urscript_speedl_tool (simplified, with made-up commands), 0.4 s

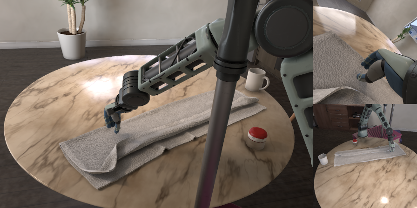R -116 543 769, 0 100 0, -65 0 76, 23, tips 13 21 105, 18 57 105, 3 57 105, -10 57 102, -23 59 92. Camera 1337, 3 50 87, 100 -5 0

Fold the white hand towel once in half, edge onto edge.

speedl(in_tool([0.147, -0.113, -0.020, 0.00, 0.00, 0.05]), a=5)
rq_move(239)
set_thumb([0.003, 0.031, -0.012])
set_index([-0.002, -0.014, -0.007])
set_middle([-0.001, -0.004, -0.005])
set_ring([0.000, 0.000, 0.000])
set_little([0.000, 0.000, 0.000])
